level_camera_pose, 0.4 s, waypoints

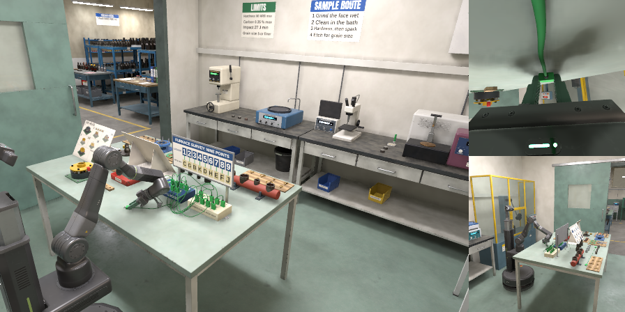R -562 931 1537, -82 57 -3, 4 0 -100, 24. Base. Camera 948, 1 36 93, 100 -4 0
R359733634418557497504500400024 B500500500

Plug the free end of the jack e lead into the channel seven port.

R373711644444583498524514404000
